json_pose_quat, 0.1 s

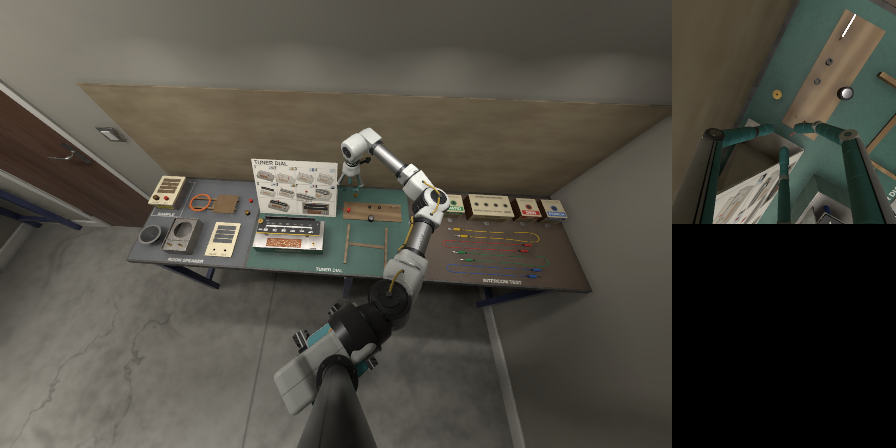R 563 -495 162, 8 -6 -99, -76 64 -10, 35, tips 0 -24 199, 21 12 200, -21 12 200. Base. Head -35 62. Camera 33 -48 1080, 38 -26 -89, -57 -82 0
{"arm": {"position": [0.563, -0.495, 0.162], "rotation": [0.024, -0.424, 0.904, -0.045], "gripper": 0.035, "thumb": [0.000, -0.024, 0.199], "index": [0.021, 0.012, 0.200], "middle": [-0.021, 0.012, 0.200]}, "base": [0.000, 0.000, 0.000], "head": [-0.606, 1.084]}

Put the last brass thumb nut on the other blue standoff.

{"arm": {"position": [0.576, -0.537, 0.088], "rotation": [0.029, -0.413, 0.909, -0.055], "gripper": 0.036, "middle": [-0.021, 0.012, 0.199]}, "head": [-0.603, 1.085]}
